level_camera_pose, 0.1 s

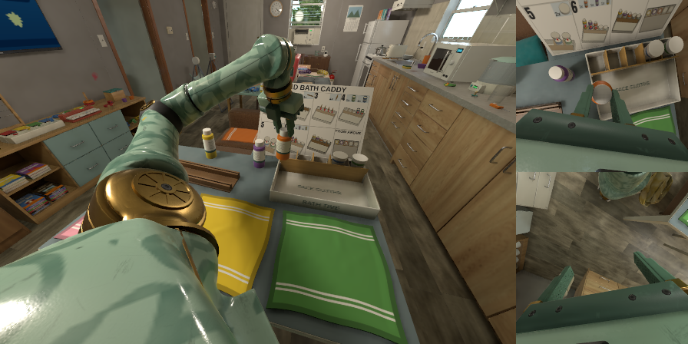R 399 195 -199, 0 100 0, -47 0 88, 110. L 81 240 513, 24 92 30, 78 0 -62, 31. Base. Head 62 38. Camera 434, 0 61 79, 100 0 0
R600549200500600500453500588110 L520560378524592530578500438031 B500500500 E500500

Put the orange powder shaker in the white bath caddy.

L528560380524592530578500438020
